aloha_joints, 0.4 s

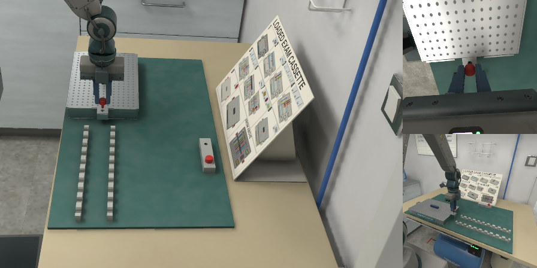R joints -10 21 -8 124 5 36 -90, 464 24 86, 0 0 -100, 100 -2 0, 18. Torso joints 579. Base. Camera 492 -1229 949, 16 78 -61, 99 -12 10
[-0.177, 0.362, -0.137, 2.157, 0.086, 0.628, -1.573, 0.16, 0.579, 0.000, 0.000, 0.000]

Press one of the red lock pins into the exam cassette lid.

[-0.174, 0.375, -0.134, 2.161, 0.090, 0.612, -1.576, 0.00, 0.579, 0.000, 0.000, 0.000]
